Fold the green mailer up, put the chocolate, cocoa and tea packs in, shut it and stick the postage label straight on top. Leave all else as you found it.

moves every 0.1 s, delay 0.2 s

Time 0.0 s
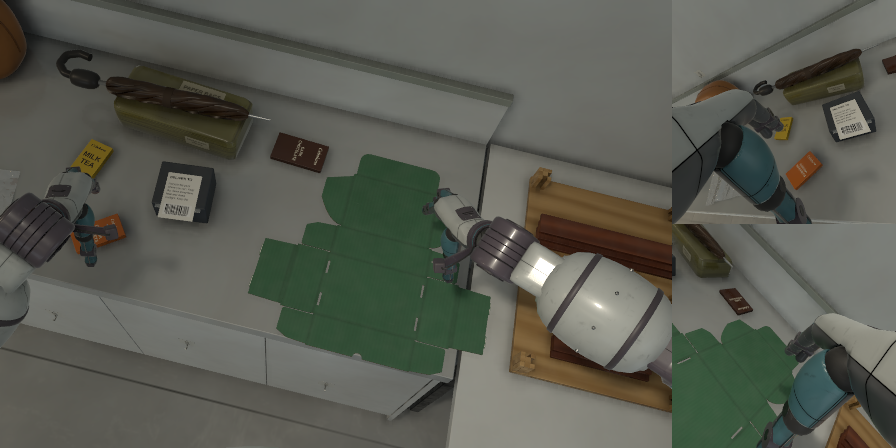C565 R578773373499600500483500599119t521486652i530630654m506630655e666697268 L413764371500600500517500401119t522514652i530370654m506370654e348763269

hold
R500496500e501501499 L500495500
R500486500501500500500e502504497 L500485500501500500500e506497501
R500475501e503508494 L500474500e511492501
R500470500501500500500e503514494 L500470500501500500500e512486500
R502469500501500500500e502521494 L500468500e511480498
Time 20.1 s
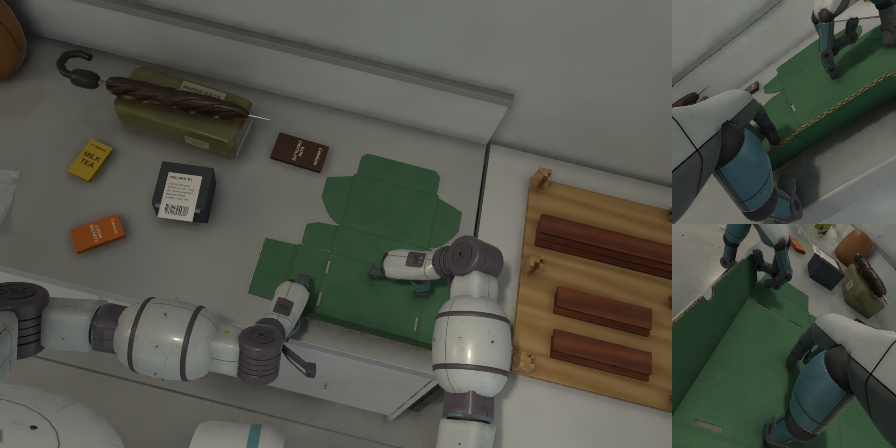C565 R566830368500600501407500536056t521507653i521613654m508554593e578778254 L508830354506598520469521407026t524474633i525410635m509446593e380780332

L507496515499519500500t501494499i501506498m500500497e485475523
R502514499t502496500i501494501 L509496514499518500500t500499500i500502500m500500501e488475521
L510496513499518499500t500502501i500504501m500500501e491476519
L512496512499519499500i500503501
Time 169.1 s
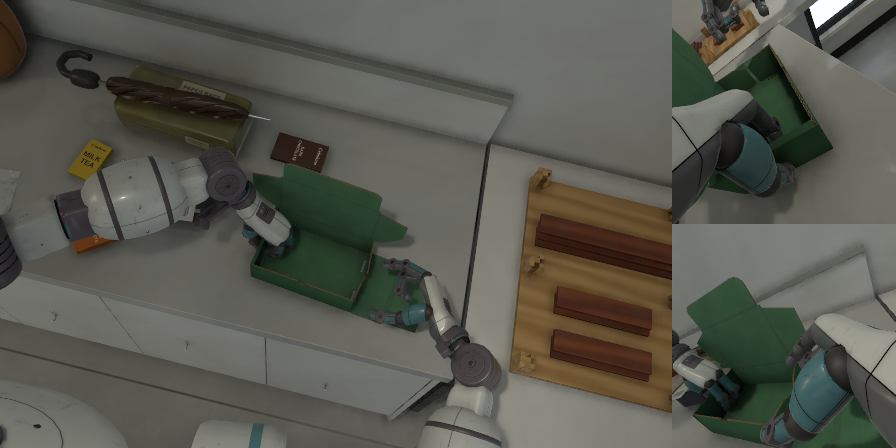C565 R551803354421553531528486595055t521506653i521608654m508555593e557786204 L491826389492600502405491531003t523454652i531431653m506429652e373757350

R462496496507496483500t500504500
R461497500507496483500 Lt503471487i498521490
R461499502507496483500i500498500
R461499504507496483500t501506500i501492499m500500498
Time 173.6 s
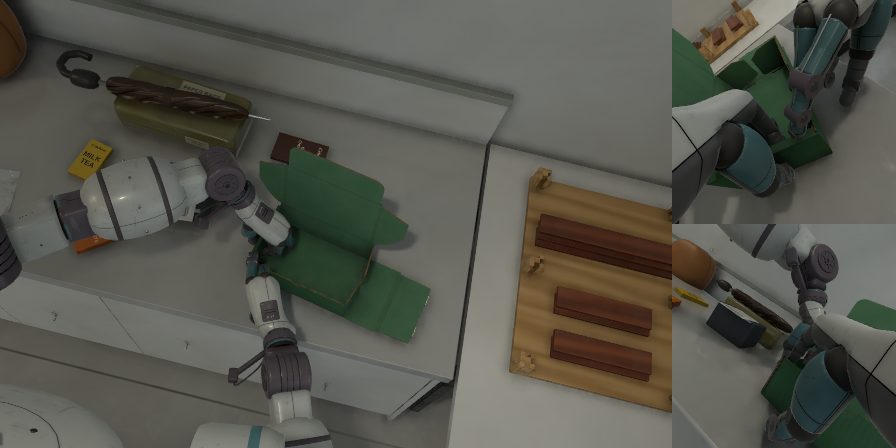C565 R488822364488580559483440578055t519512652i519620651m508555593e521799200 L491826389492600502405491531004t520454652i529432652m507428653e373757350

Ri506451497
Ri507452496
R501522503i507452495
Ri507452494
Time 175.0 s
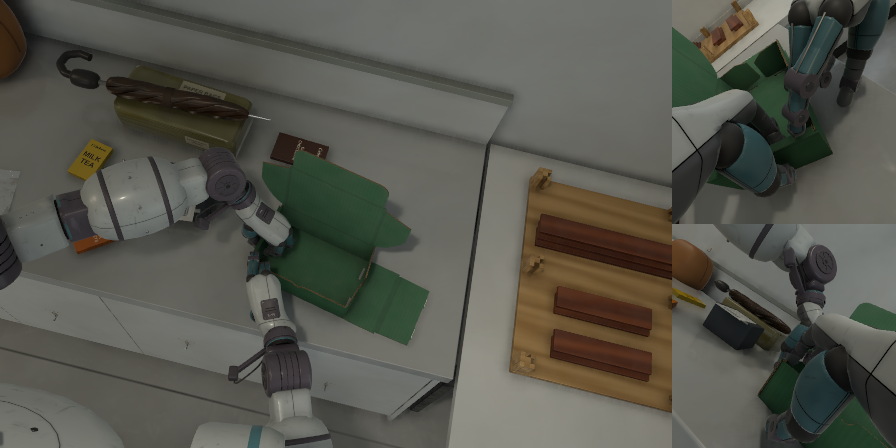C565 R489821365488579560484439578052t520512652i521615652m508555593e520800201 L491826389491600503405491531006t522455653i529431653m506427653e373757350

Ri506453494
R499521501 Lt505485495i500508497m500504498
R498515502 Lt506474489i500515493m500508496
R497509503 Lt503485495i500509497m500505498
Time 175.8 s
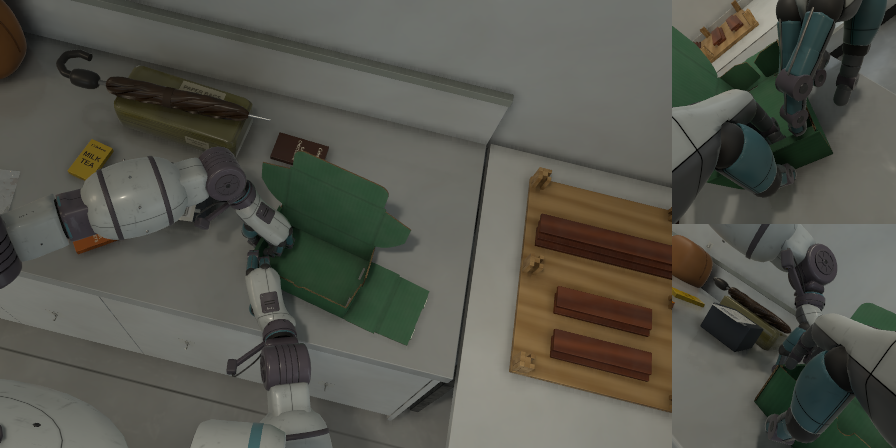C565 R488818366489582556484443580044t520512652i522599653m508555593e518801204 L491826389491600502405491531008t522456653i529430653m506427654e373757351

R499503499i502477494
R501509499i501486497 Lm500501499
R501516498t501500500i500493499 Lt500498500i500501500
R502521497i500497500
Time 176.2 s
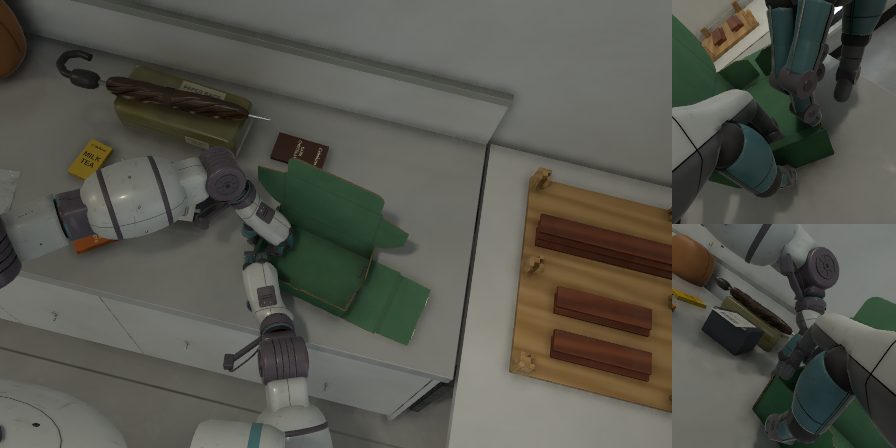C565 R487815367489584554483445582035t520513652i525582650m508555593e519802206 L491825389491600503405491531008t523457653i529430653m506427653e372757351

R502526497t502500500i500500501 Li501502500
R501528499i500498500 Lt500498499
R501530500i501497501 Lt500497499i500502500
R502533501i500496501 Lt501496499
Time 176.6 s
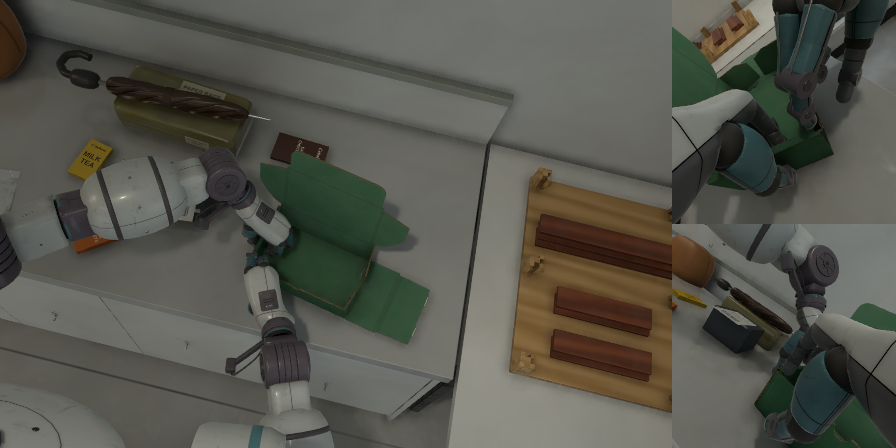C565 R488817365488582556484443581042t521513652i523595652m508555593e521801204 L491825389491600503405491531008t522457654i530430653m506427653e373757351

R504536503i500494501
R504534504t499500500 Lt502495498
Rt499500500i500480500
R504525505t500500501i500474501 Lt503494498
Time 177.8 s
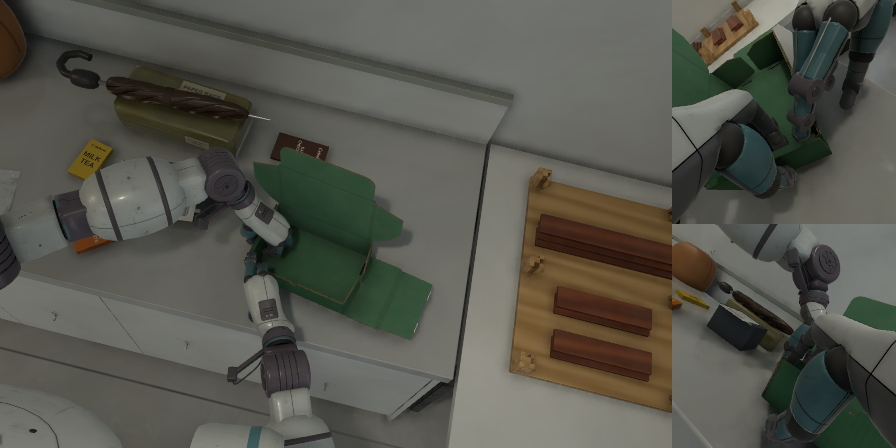C565 R488821364487580559483440578051t520512652i519613653m508555593e523799202 L491825389491600503405491531007t522457653i530430653m506428653e373757351

R500512504i505459495
R499511503i505462494 L501502501t503492498
R499509502 Lm500503499
R499507501 Lt503492497i500502500
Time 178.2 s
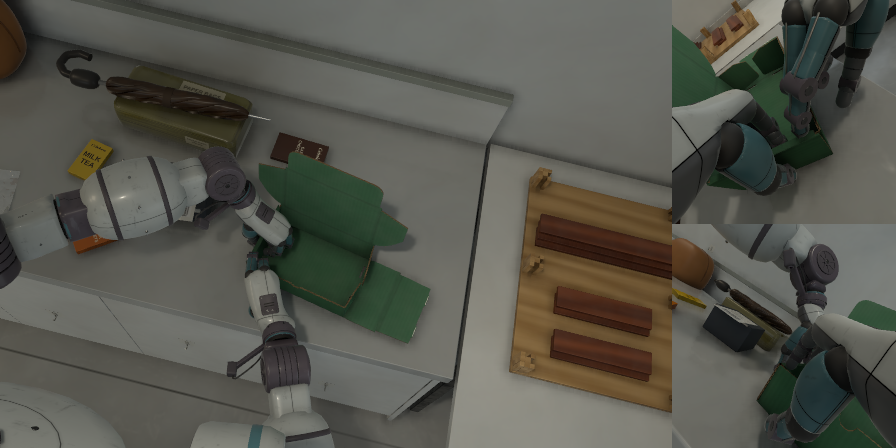C565 R488819366488581557484442580046t520512652i520603653m508555593e521800203 L491825389491600502405491531007t523456654i530430653m506428654e373757351

R498503500 Lt503494497i500499500m500501499
R498498499 Lt503499498i500495501m500497499
R499495498i504476495 Lt502505499i500488501m500491500
R500492498i503484496 Lt500508499i500487501m500488500
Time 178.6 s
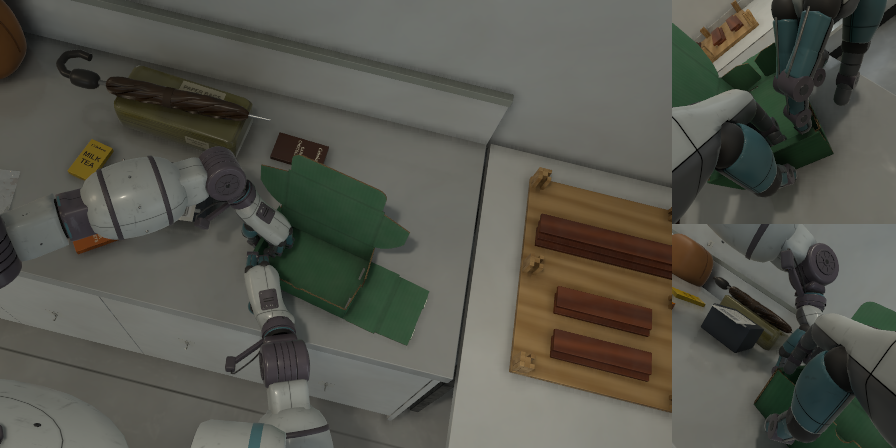C565 R488816366489583554484444582039t520512652i522588652m508555593e520801205 L491826389491600502405491531008t524456652i530428653m506427653e372757351

R498483493i500502501 Lt498510500i500492501m500490501
R491473481i498515504 Lt497508501m500497501
R497474473498498499500t502502497i497522497e514490483
R519484476496494498500t503505491i499515490 Lt498502501
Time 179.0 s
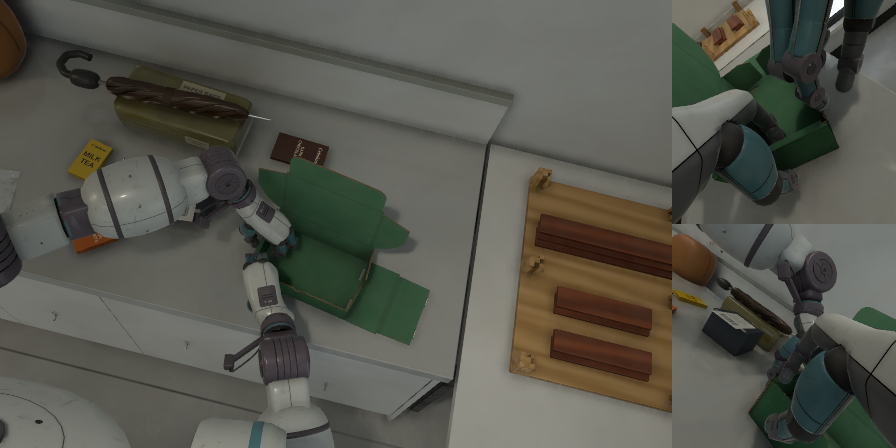C565 R487809363489585552483447583034t520512652i524580651m508555593e519801204 L491825390491600503405491531029t523465652i530416655m506415654e372756351

R539493481495491497500t503509484i501506484e577473494
R548497484494490497500t502508484i501502492e573469494
R548498484493490497500i501500495e574462494
R546497483493490497500i500500498e576454495
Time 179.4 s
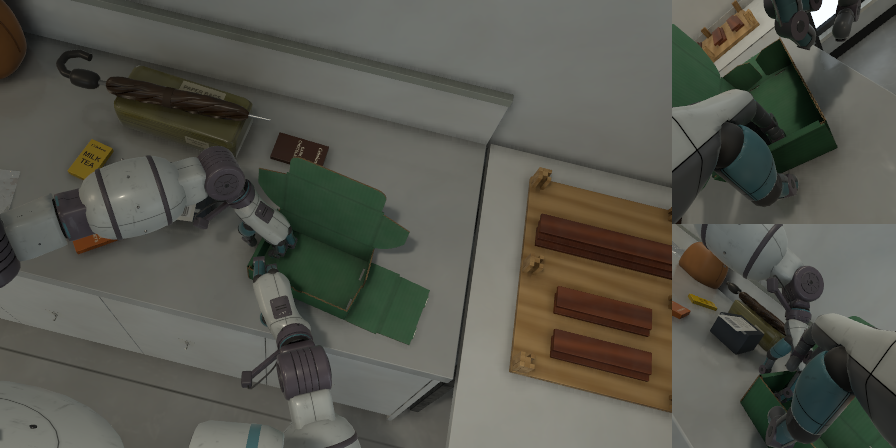C565 R500804354488588546472453583031t524522637i524593637m508555593e544791200 L491825389491600503405491531031t522467653i530417655m506416654e373756351

R546496482494491497500e563453493
R547496482494491497500t501500500e558448493
R548497482493490497500t501500500e562438496
R548497483493490497500e561430499
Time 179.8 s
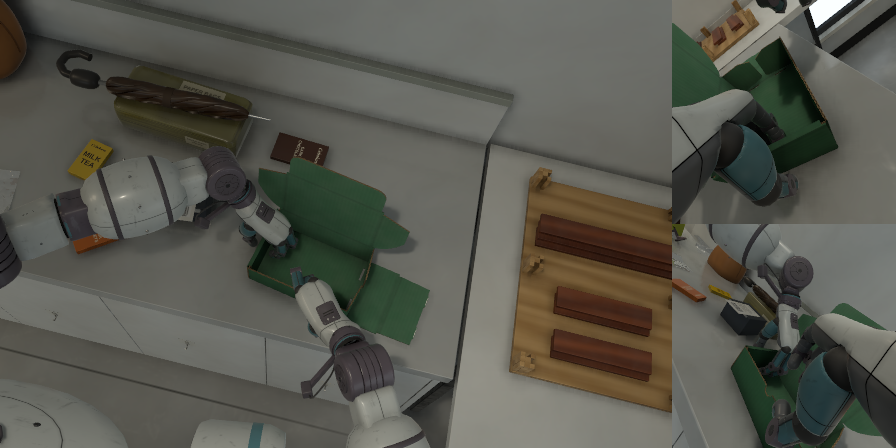C565 R520802346486592537459461582030t524524633i524593635m508555593e572771198 L491825389491600503405491531031t521467653i530417655m506416654e373756351

R548498483493490497500e552430501
R548497485493490497500t499500500e538442502
R548501487493490497500
R548506497494490496500
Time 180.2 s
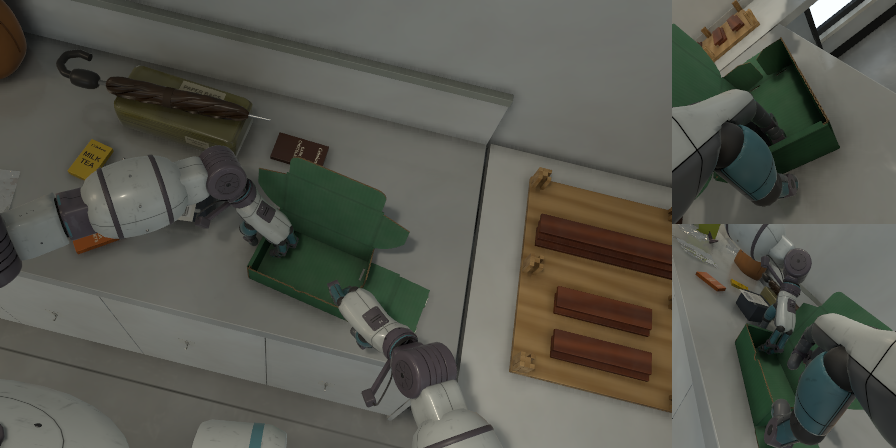C565 R541800339486596526445471578030t525524633i524593635m508555593e594743198 L491826389491600502405491531031t521467653i530417655m506416654e373756351

R547516508493490496500
R543524518493490496500
R539527525493491497500
R534527525494492497500
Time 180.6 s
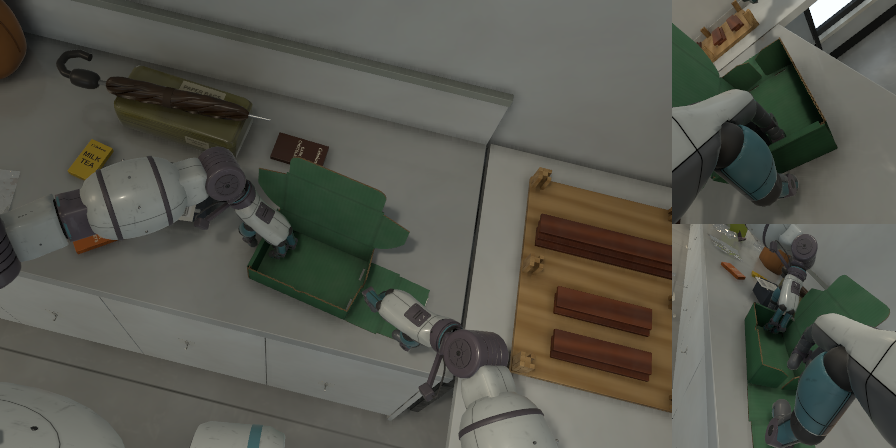C565 R560805342488598516433480571030t524524633i524593635m508555593e602735208 L491826389491600503405491531031t521467653i530417655m506416654e373756350

R530524523495492497500e515492544
R521516515496494497500e512489534
R511507506e507491516
R502502500e502496503
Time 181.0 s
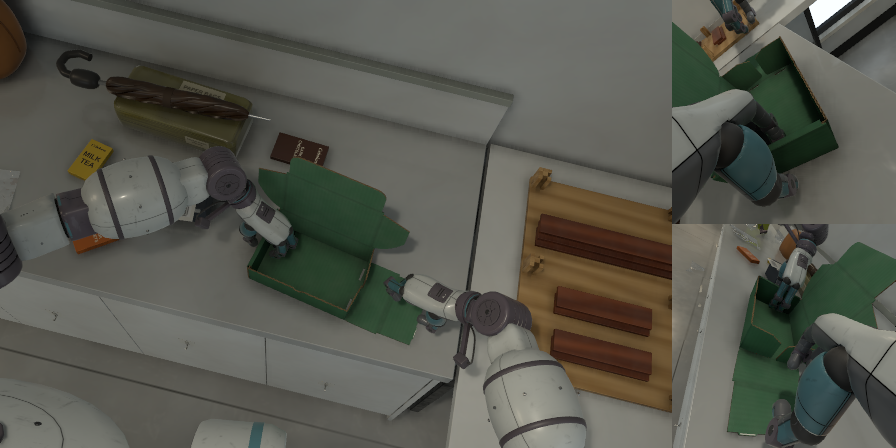C565 R573815351490599507424488564030t524524633i524593635m508555593e608732227 L491826389491600502405491531031t521467653i530417655m506416654e373756351

Re500500499
hold
hold
L500502500
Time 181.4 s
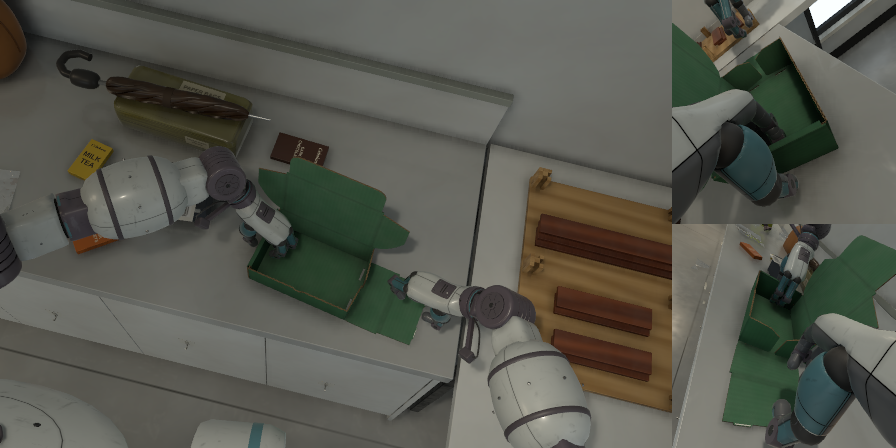C565 R573815351491599507424489564030t524524633i524593635m508555593e608731227 L491826389491600502405491531031t521467653i530417655m506416654e373757351

R500502500 L500502499
L499503498
hold
hold
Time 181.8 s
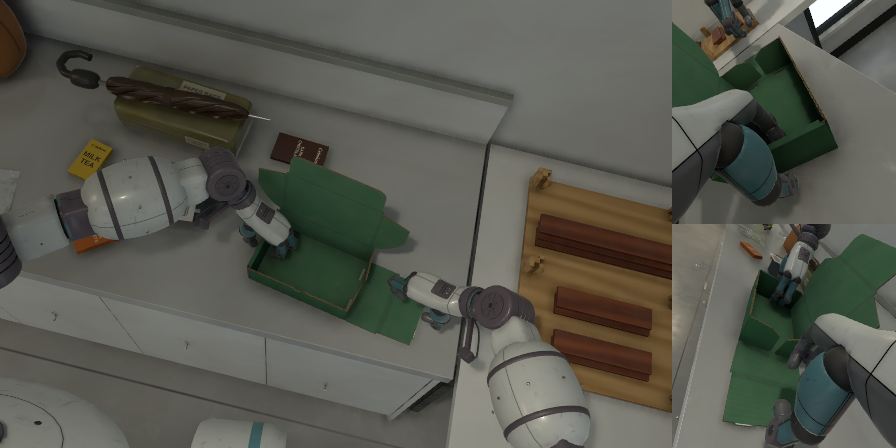C565 R573816351491599507424489564030t524524633i524593635m508555593e608731227 L491826389491600502405491531031t521467653i530417655m506416654e372757350

R499501500
hold
R500500500e495511497
Re489524494
Re485531492
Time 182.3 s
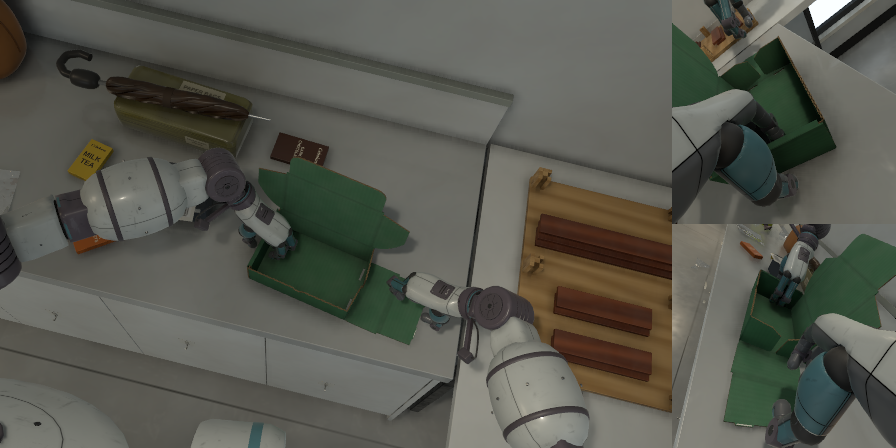C565 R573816351491599507424489564030t524524633i524593635m508555593e607733227 L491826389491600502405491531030t521467653i530417655m506416654e372757350

R501501499e483533492
Re481535495
R501500501500500499500e480535497
Re479534499
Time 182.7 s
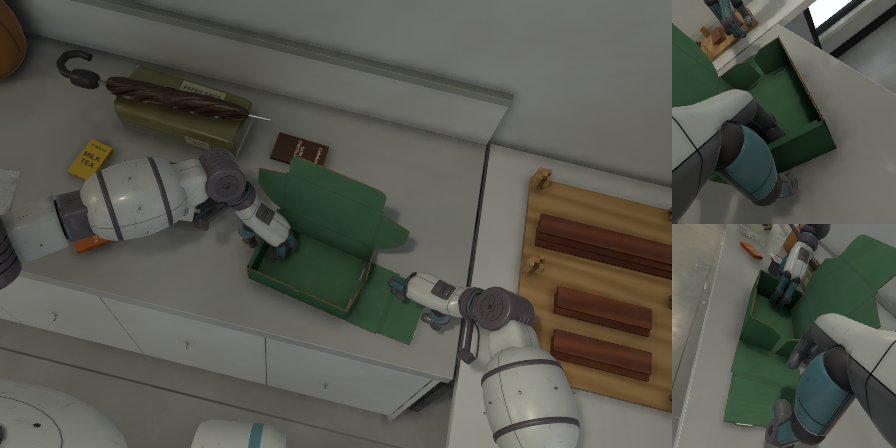C565 R573816351491599507424488564030t524524633i524593635m508555593e600747223 L491826389491600502405491531030t521467653i530417655m506416654e372757350

Re478533500
Re477533502
Re476533504
R501500500e475532505
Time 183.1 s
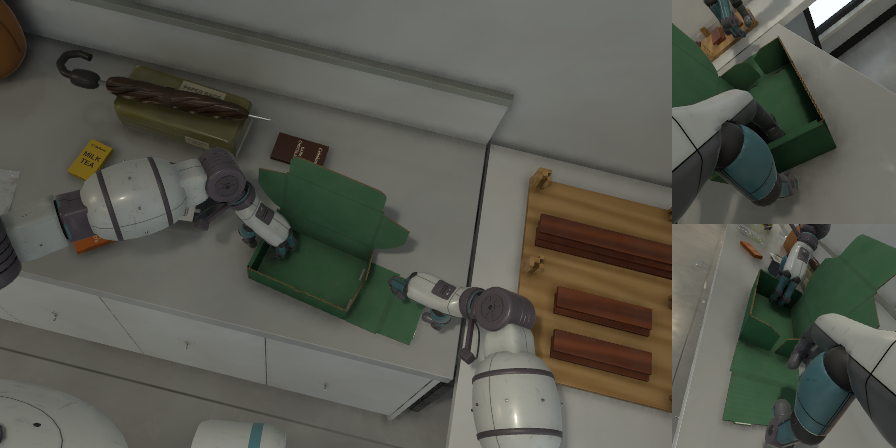C565 R573816351491599508424488564030t524524633i524593635m508555593e591762223 L491826389491600502405491531030t521467653i530417655m506416654e372757350

Re475530507
R501500500e474529509
Re473528511
Re479522510
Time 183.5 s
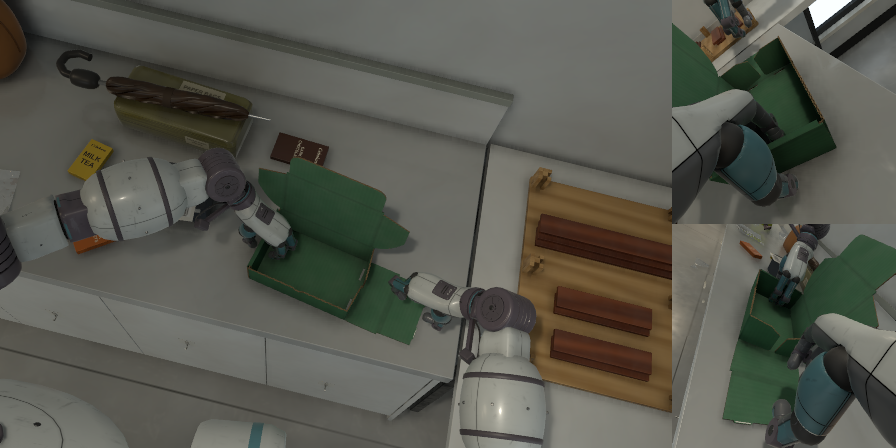C565 R573816351491599508424488564030t524524633i524593635m508555593e580775225 L491826389491600502405491531030t521467653i530417655m506416654e372757350

hold
hold
hold
hold
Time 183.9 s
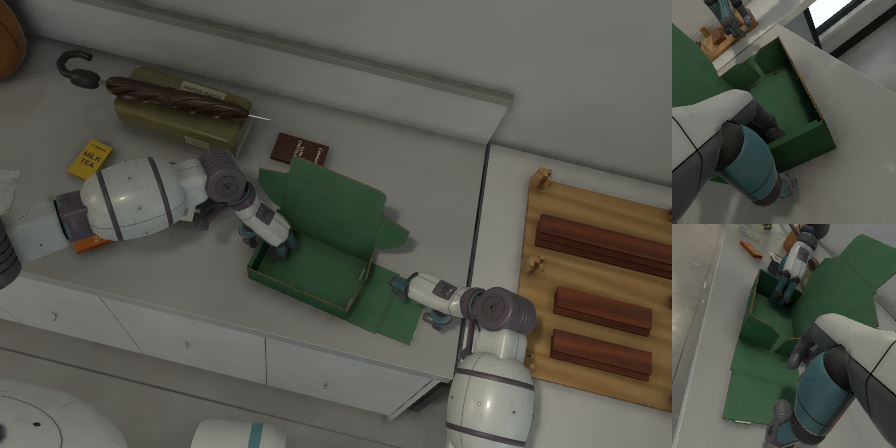C565 R573816351491599507424488564030t524524633i524593635m508555593e574781228 L491826389492600502405491531030t521467653i529417655m506416654e372757350

L500487500
L500474500
L500466501
L500467500
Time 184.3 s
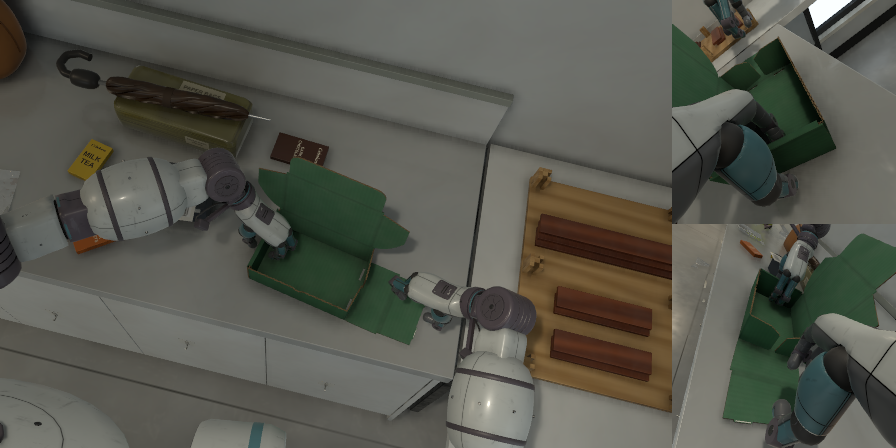C565 R573816351491599507424489564030t524524633i524593635m508555593e574780228 L491823389492600502405491531030t521467653i530417655m506416654e371755351

L500467500
L501470500500499500500
L504480499500492500500
L507491498500486499500e495498499
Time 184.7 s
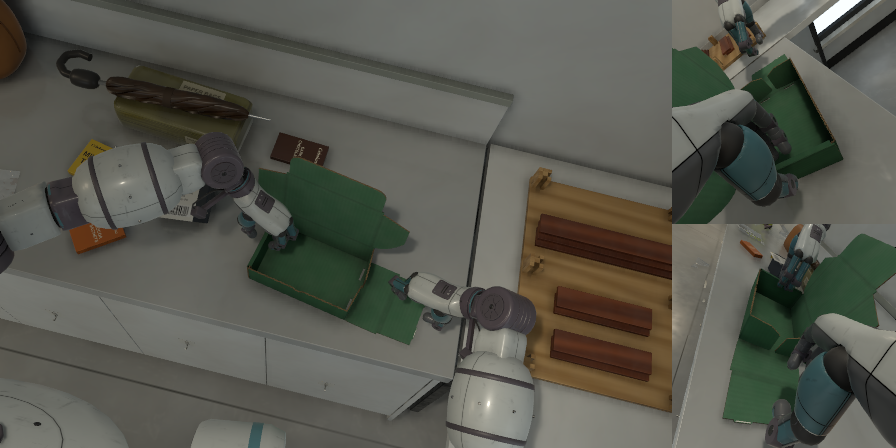C565 R573816351491599507424489564030t524524633i524593635m508555593e574780228 L491809389492600503405491531030t521467653i530417655m506416654e369750354

L508497497500483499500e494501497
L509497498500482498500e494503496
L509498497500482498500
R500502500 L508498497501482498500
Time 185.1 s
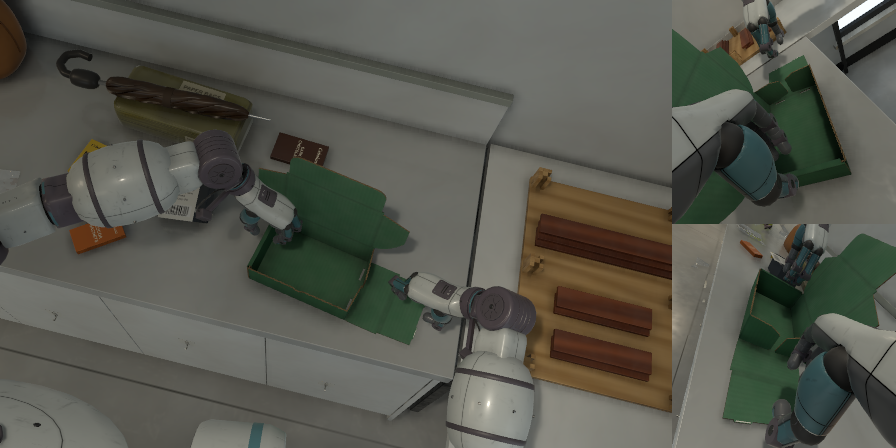C565 R573816351491599507424489564030t524524633i524593635m508555593e574780228 L494804388492600501401492511030t521467653i530417655m506416654e368750353

R502508501 L508497497501482498500
R504515501500499500500 L508498497501482499500
R505519501 L509498497501482499500
R505519501500499500500 L509496497501482499500
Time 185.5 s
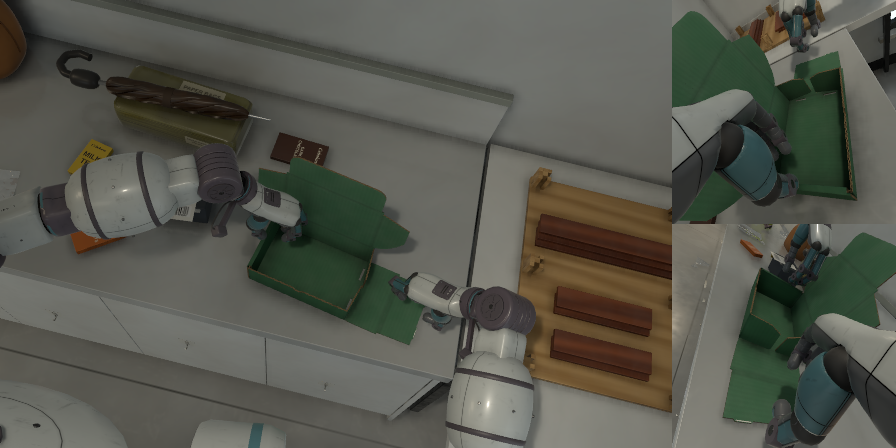C565 R573818351491599507424489564030t524524633i524593635m508555593e574781228 L497804387494600500401494484030t521467653i530417655m506416654e367754351

R504520501500499500500 L508497497501482499500
R504518501500498499500 L508497497501482498500
R502511500 L509498496501482498500
R501503500 L509497497501482499500
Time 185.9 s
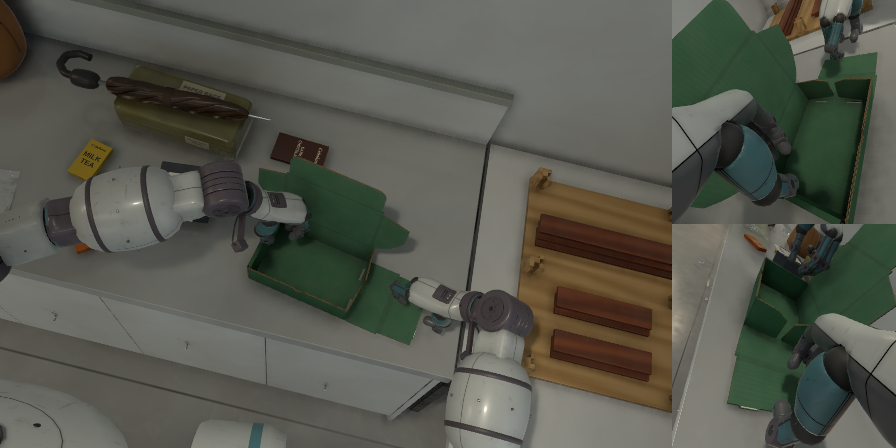C565 R575827352491599507423488562030t524524633i524593635m508555593e573782230 L501802386496600499409496458030t521467653i530417655m506416654e369758349

L509497497501482499500
L509497497501482499500e514510495
L509499496501482500500
L508498497501483500500
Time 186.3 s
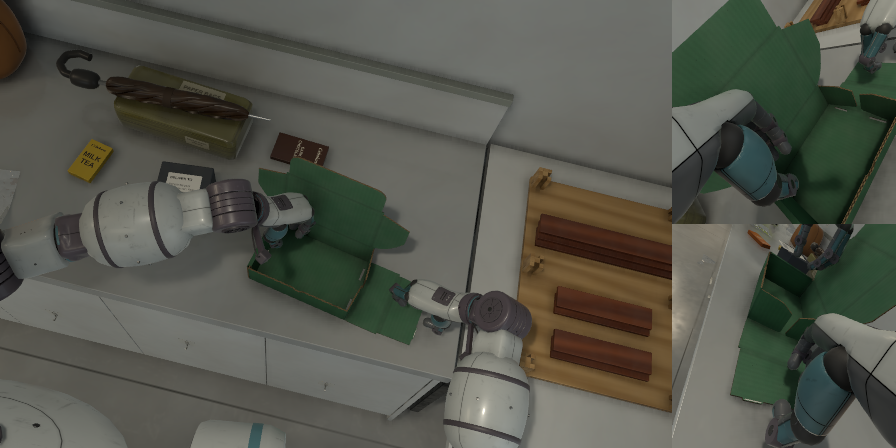C565 R576828352491599507422489561030t524524633i524593635m508555593e573782230 L505801385499600499424499435030t521467653i530417655m506416654e374763346

L505499497501490500500
hold
L500500500
L500500500500500500500
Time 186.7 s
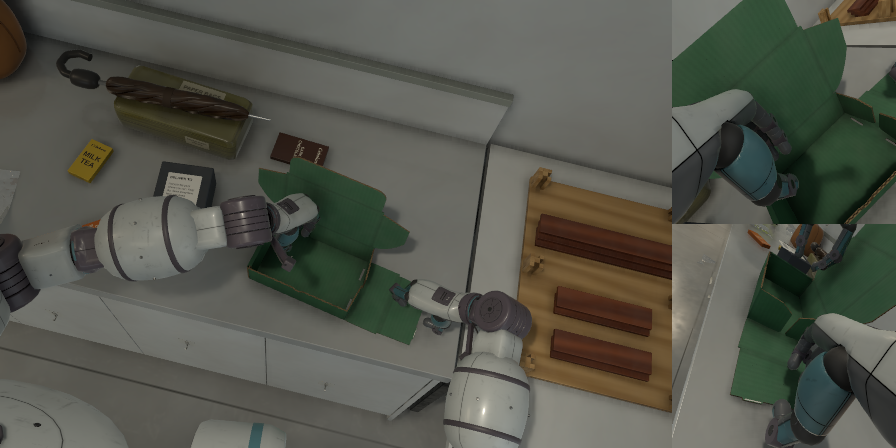C565 R576828352491599507422489562030t524524633i524593635m508555593e573782230 L508800384500600500438500422030t521467653i530417655m506416654e379766344

hold
hold
R501499500 L500499500
hold
